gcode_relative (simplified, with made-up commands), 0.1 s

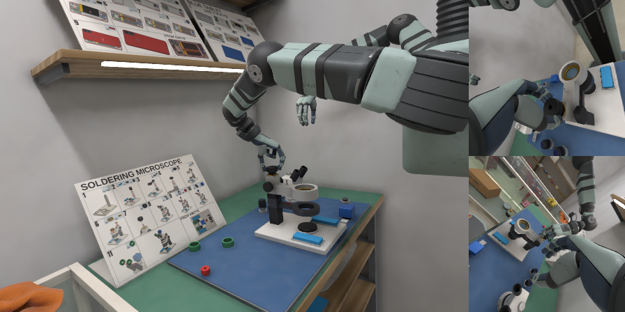R 472 -238 344, -1 0 -100, 9 100 0, 42, tips 13 12 104, 20 67 105, 6 67 105, -8 34 55. L 505 -20 222, -1 0 -100, 70 72 0, 34, tips 12 -16 105, 20 -63 105, 5 -63 106, -9 -36 47. Base. Camera 41 677 420, 65 -74 -18, -76 -65 -11

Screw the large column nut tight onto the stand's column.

T1 G91 G1 X0.0 Y0.0 Z0.0 A0.0 B0.0 C0.0 S42.1
T2 G91 G1 X0.0 Y0.0 Z0.0 A0.0 B0.0 C8.9 S40.5
T2 M100 (thumb) 0.4 2.6 0.0
T2 M100 (index) -0.1 -2.2 0.0
T2 M100 (middle) 0.0 -2.4 0.0
T2 M100 (ring) 0.0 0.5 1.0
